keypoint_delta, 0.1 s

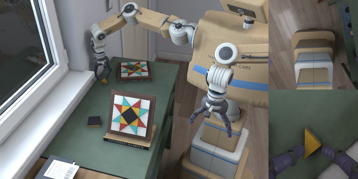R -214 865 1278, 1 100 0, -93 1 -36, 24, tips 0 -20 146, 0 20 147. L 267 705 687, 0 100 0, -85 0 52, 126, tips 0 75 146, 0 -74 147. Base. Camera 1730, -2 60 80, 100 3 0

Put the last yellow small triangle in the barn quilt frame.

R501511501495499498503499502i500500500 L500500500 B500500500
